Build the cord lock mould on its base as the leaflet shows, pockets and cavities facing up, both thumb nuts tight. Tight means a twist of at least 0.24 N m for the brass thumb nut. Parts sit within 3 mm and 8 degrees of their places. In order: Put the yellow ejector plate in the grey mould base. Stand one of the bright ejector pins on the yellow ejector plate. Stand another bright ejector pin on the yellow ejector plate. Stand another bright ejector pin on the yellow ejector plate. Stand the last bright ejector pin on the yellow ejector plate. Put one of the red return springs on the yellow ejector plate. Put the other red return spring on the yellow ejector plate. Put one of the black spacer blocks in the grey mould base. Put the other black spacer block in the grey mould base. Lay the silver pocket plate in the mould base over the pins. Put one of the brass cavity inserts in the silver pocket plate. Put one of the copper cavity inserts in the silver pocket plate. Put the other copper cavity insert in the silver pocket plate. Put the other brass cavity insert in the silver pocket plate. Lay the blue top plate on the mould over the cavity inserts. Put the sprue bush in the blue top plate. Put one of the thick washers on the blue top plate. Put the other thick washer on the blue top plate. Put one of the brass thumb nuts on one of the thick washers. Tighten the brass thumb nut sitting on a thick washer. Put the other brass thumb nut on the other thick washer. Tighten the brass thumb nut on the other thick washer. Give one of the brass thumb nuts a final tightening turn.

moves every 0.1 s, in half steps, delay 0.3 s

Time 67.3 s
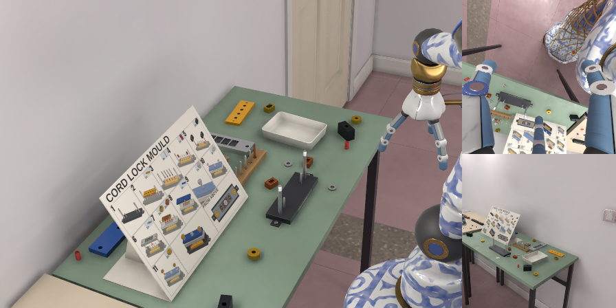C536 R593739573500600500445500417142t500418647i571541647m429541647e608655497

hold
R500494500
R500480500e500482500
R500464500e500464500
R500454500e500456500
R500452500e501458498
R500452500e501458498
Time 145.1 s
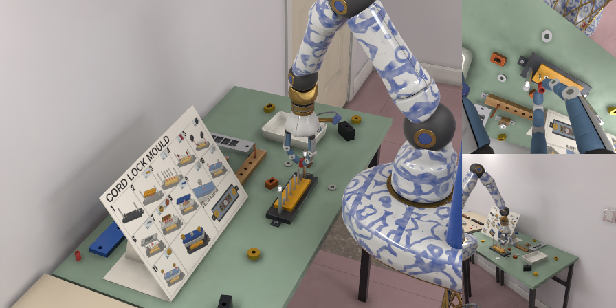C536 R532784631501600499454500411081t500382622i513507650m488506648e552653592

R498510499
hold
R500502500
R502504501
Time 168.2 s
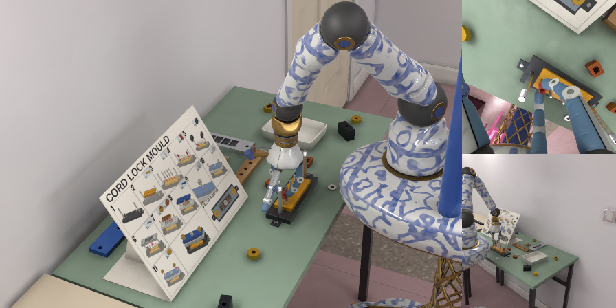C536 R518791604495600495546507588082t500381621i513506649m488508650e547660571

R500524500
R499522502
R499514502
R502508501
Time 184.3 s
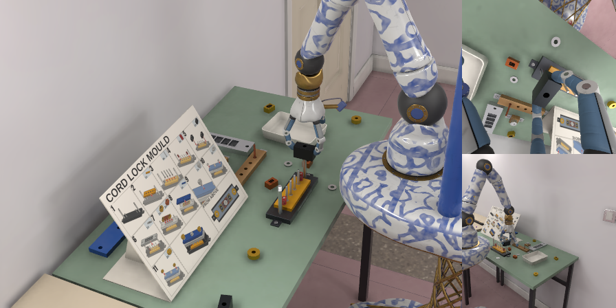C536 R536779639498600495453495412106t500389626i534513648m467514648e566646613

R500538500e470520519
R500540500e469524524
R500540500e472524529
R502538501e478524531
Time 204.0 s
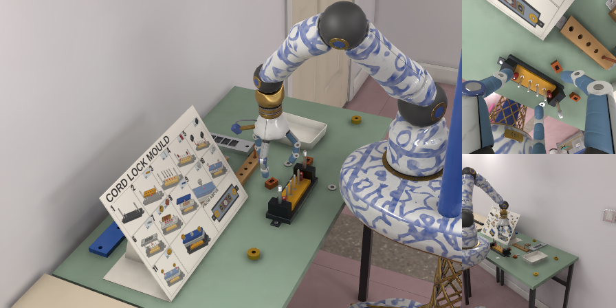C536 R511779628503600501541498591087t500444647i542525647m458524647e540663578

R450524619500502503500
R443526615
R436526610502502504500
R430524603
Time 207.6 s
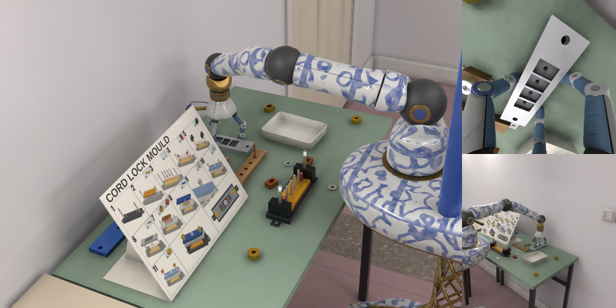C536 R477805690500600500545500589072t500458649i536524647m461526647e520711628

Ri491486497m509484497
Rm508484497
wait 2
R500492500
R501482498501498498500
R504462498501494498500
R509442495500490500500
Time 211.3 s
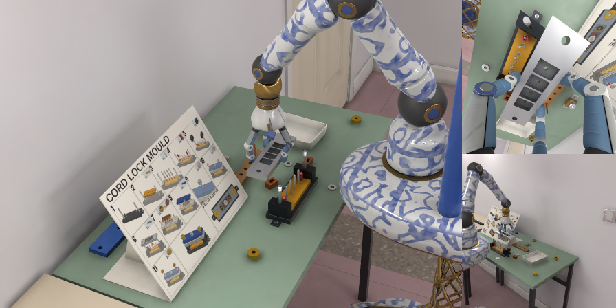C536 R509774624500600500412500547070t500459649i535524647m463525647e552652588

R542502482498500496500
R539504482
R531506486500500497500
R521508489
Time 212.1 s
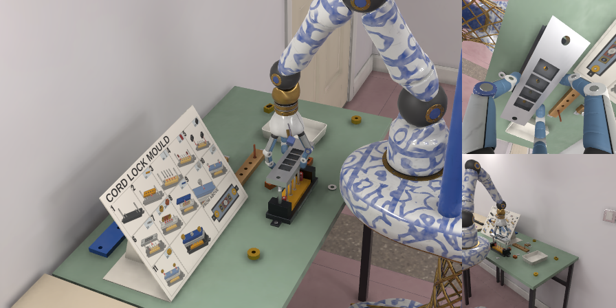C536 R522776618503600499411503546070t500459649i535524647m463525647e558648588

R500504500
R502506501
R500506500
R500504500
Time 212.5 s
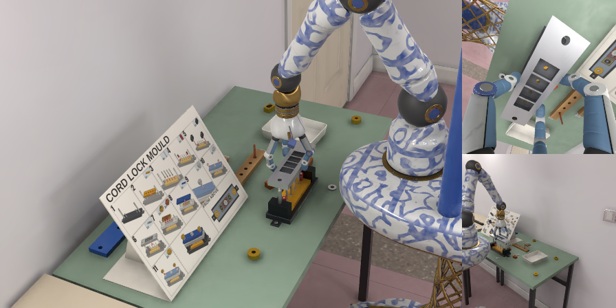C536 R522777618503600499411503546070t500459649i535524647m463525647e557649589

hold
hold
hold
R500504500
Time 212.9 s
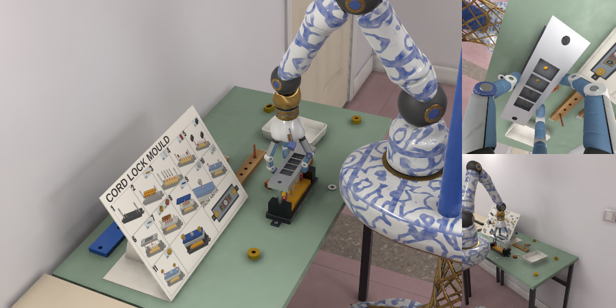C536 R522779618503600498411503546070t500459649i535524647m463525647e556649589

R500512500
R500514500
R502510501
R500506500
R500504500
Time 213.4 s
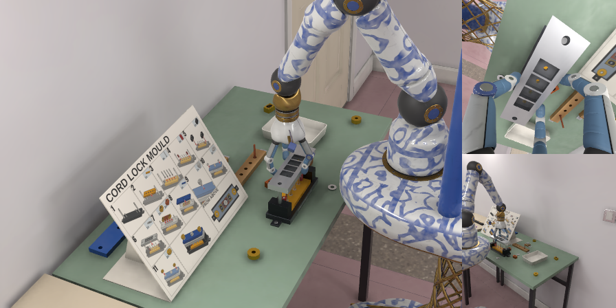C536 R522781618503600498411503546070t500459649i535525647m463525647e554651589

hold
hold
hold
R500508500
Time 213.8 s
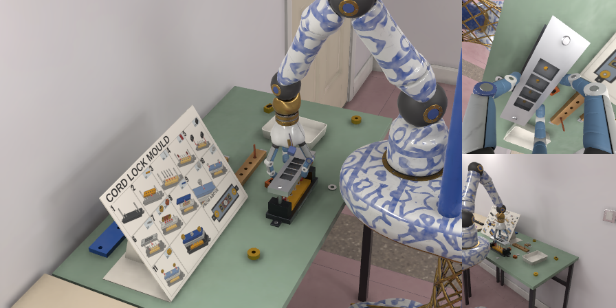C536 R522783618503600499411503546070t500459649i535524647m463525647e553651590

R500516500
R500516500
R500510500
R500506500
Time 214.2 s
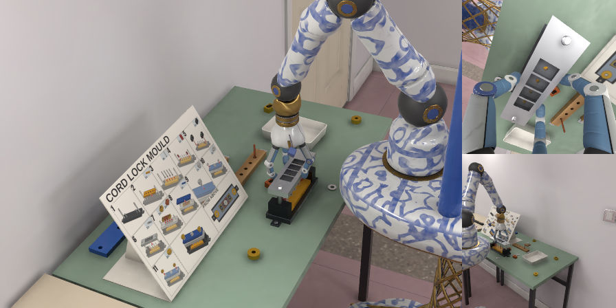C536 R522785619503600498411503546070t500459649i535524647m463525647e551652590

R500504500
hold
hold
hold
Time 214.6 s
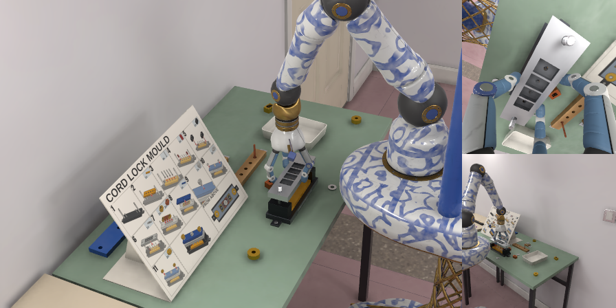C536 R522787618503600499411503546070t500458649i535524647m463525647e549653591

R500508500
R500518500
R500516500
R500510500
R502506501
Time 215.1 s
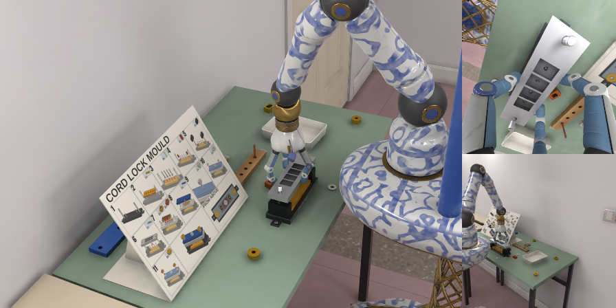C536 R522788618503600499411503546070t500458649i535524647m463525647e548654591

R500504500
hold
R500498500
hold
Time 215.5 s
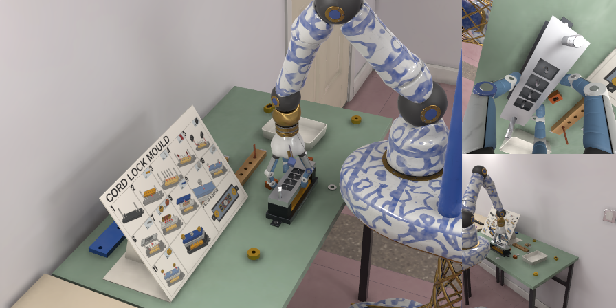C536 R522791619503600499411503546070t500458649i535524647m463525647e546656593

hold
Rt500477499i516509500m485509500
Rt500474499m484509500
Rt500473498i516510500m484510500
R500502500t500487497i509505499m492504499
R500502500t500503498i501498499m500498499
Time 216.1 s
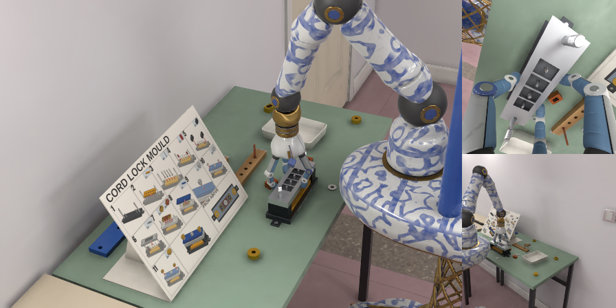C536 R522792619503600499411503546072t500457650i536525647m462525647e546656593

Rt500510499i498496500m503495500
Rt500510500i497495500m504496500
Rt500507500
hold
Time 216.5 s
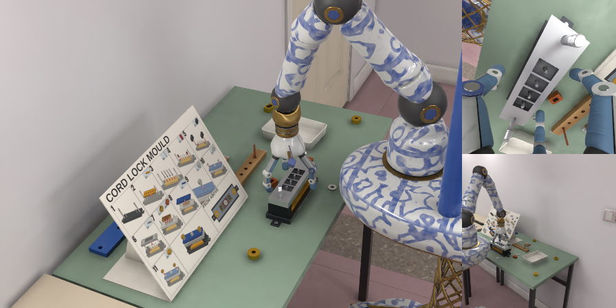C536 R522792619503600499411503546108t500435647i551532646m448532646e545656593

Rm501499500
hold
hold
R500488500
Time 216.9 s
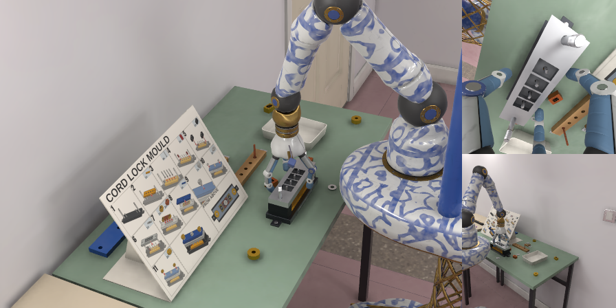C536 R522792619503600499411503546098t500443647i549528647m451529647e546656593

R502476501500502500500
R503464510500514500500e524484483
R501458524500530500500
R503462548502550501500
R504470572502564501500
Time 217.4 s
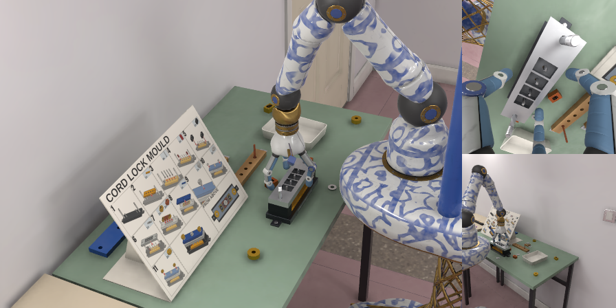C536 R522789619503600498412503546097t500444647i549528647m451528647e547655592

R506476583500568500500
R507476589500572500500
R508478590503574500500
R507482589503572500500e470522515
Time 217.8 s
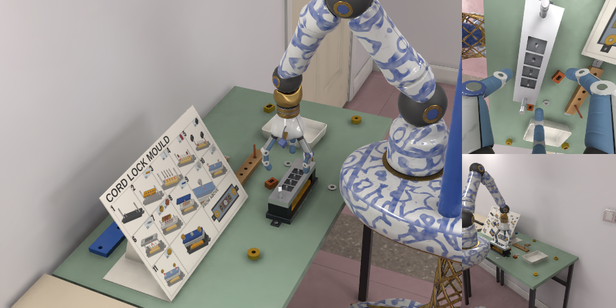C536 R523781630501600498437503577097t500444647i549528647m451528647e550653593

R505484588502572501500e465526518
R505484588502572501500
R508488587503572500500
R507494582501568498500
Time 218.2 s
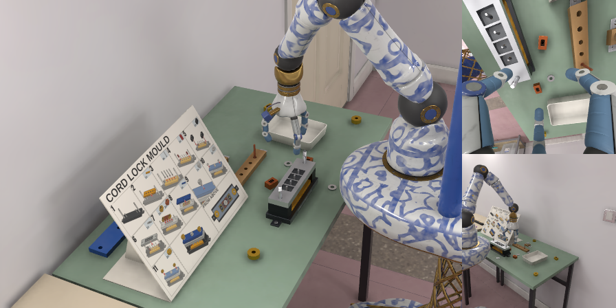C536 R525776649500600498486502599097t500444647i549528647m451528647e545657597

R504506566503560500500
R502516550503548500500
R502520530503532500500
R500518513502518501500
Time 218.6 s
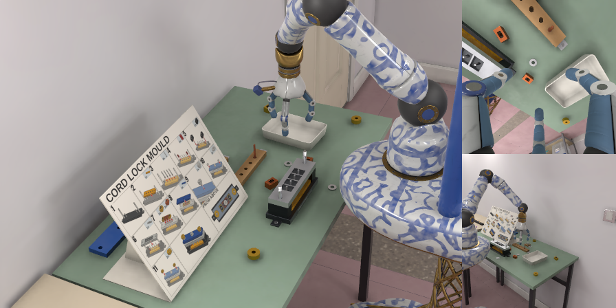C536 R526774665500600498532501595097t500444647i549528647m451528647e539662603

R500512503
hold
hold
hold
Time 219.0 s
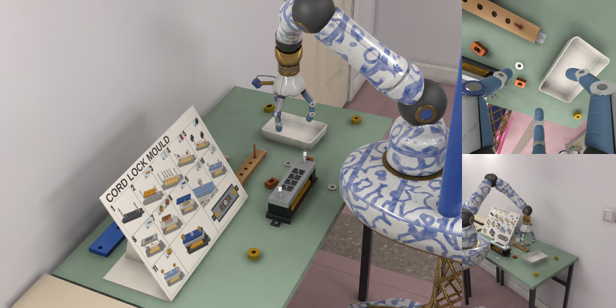C536 R526778673500600500556500583097t500444647i549528647m451528647e534668607

B503500500
B510500500
B520500500
B529500500
B533499500
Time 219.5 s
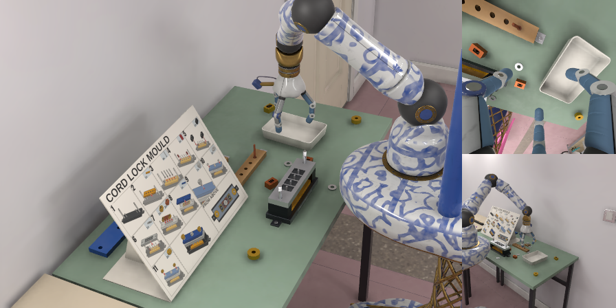C536 R526779673500600500557500582097t500444647i549528647m451528647e534668607

B532499500
B527499500
B519500500
hold
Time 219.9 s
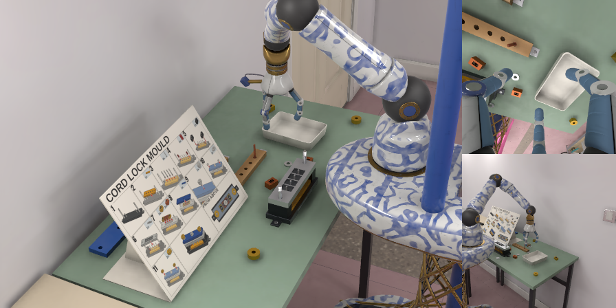C536 R515779679500600500557500582097t500444647i549528647m451528647e521668614

hold
hold
hold
hold
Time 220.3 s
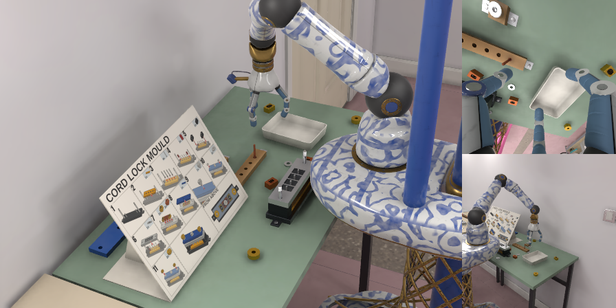C536 R508779682500600500557500583097t500444647i549528647m451528647e517668617

hold
hold
R500496503500506500500
R501492508500514500500
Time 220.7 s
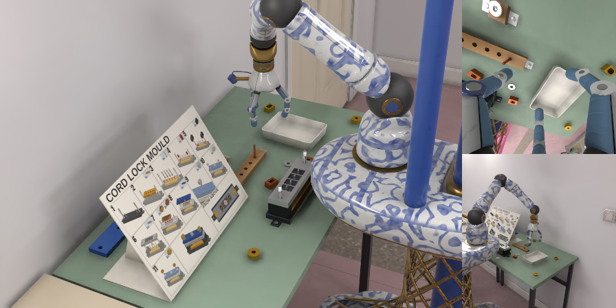C536 R509779682500600500557500583097t500444647i549528647m451528647e517668616

R503494522500528500500
R503502538500540500500
R503512558500552500500
R504518572500560500500
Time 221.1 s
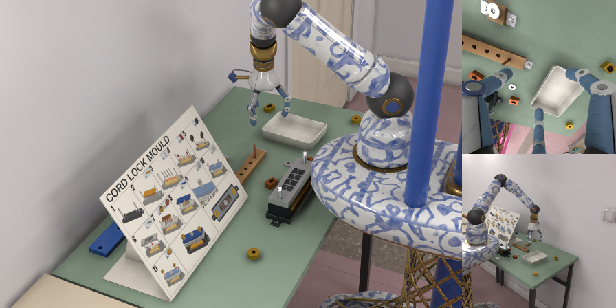C536 R509778683500600500563500578097t500444647i549528647m451528647e516669617

R505524578500564500500
R505528581500568500500
R505528581502568501500e485566562
R507528582502568501500e490566561
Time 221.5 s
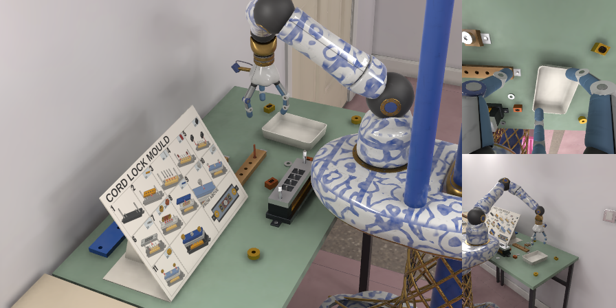C536 R510780694500600500585500553097t500444647i549528647m451528647e513675624

R505530581502568501500e501562564
R505530581502570501500e508562565
R506528576502570501500e512560560
R504524569502566501500
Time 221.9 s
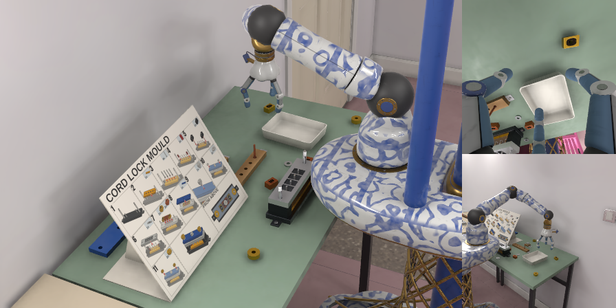C536 R511786712501600499600499505097t500444647i549528647m451528647e509689637

R505522562502558501500
R503518548502544501500
R503512532502528501500
R501506521502516501500
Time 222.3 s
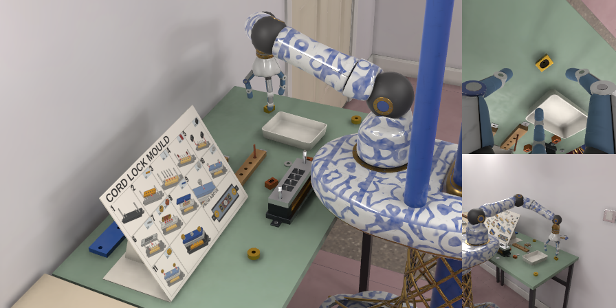C536 R513793730501600499587499450097t500444647i549528647m451528647e513705654

R500502510502508501500
R500500503
hold
hold
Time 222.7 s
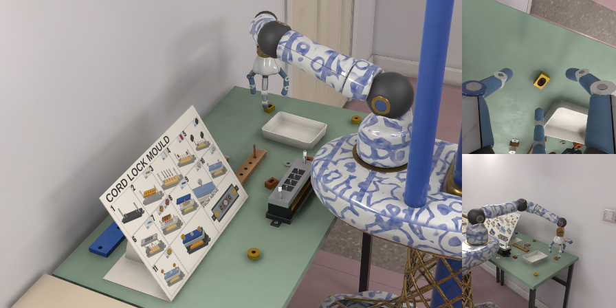C536 R513795736500600499575500434097t500444647i549528647m451528647e516709658

hold
Rt500496502i485492500m514491500
Rt500487499
Rt500476495i486492500m514492500
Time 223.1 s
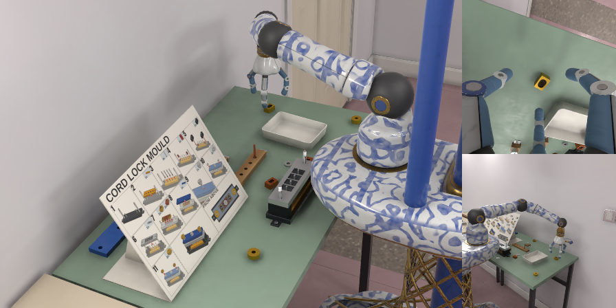C536 R513795736500600500575500434097t500444647i549528647m451528647e516708658

Rt500476493i492495500m508495500
Rt500478492i495497500
Rt500485494
Rt500489496
